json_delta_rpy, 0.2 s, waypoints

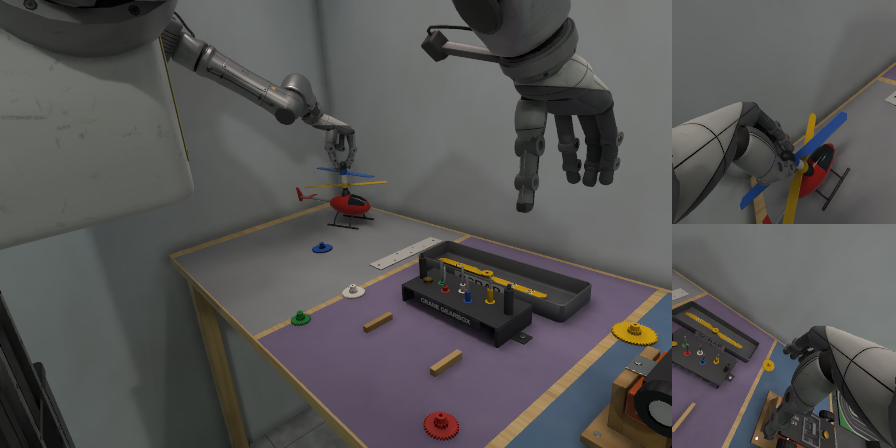R 483 -214 273, 0 0 -100, 100 0 0, 104, tips 9 -10 133, 25 112 135, 7 113 135, -11 113 131. L 677 504 175, -1 0 -100, -100 6 1, 13, tips 16 -34 134, 25 -62 136, 7 -63 135, -11 -46 60. Base. Camera 37 -474 424, 49 80 -34, 83 -55 -12

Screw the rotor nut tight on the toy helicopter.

{"right": {"position": {"x": 0.0, "y": 0.2, "z": 0.3}}, "left": {"position": {"x": 0.1, "y": 1.6, "z": 1.5}, "rotation": {"roll": -0.1, "pitch": 0.1, "yaw": 0.1}, "thumb": {"thumb_x": 0.0, "thumb_y": -0.1, "thumb_z": -1.0}, "index": {"index_x": -0.4, "index_y": -0.8, "index_z": 0.0}, "middle": {"middle_x": 0.1, "middle_y": -0.8, "middle_z": -0.2}, "ring": {"ring_x": 0.0, "ring_y": -0.4, "ring_z": 0.2}}, "base": {"forward": 0.0, "left": 0.3, "turn_left": 0.0}}
